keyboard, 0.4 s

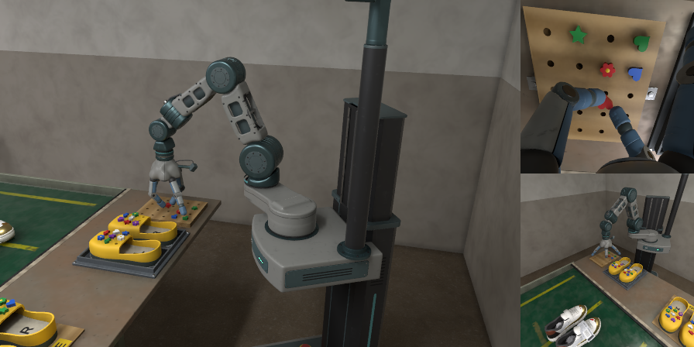R -307 684 1422, 0 100 0, -80 0 -60, 15, tips 0 -17 157, 117 0 144, 0 17 157, -117 0 144. Base. Camera 722, 1 37 93, 100 -2 0

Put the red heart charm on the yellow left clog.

> a18 r50 s59 x3
